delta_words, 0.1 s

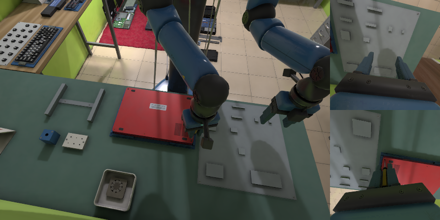R 107 529 233, 0 100 0, -98 0 -20, 18. L 368 497 262, 0 100 0, 99 -1 -16, 63. Base. Camera 633, 1 86 52, 100 -2 0

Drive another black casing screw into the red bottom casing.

R up 2 close 17 L right 0 B500500500
